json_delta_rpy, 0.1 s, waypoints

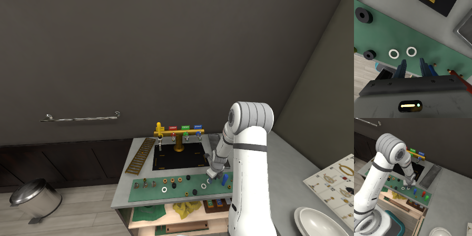R 481 -12 56, 0 0 -100, 67 -74 0, 35. Base. Camera 12 162 806, 84 11 -53, 13 -99 0

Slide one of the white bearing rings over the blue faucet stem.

{"arm": {"position": {"x": 11.2, "y": 14.0, "z": -0.6}, "rotation": {"roll": -0.1, "pitch": 0.1, "yaw": -27.0}, "grip": 0.40}, "base": {"forward": -0.2, "left": 0.0, "turn_left": 0.0}}
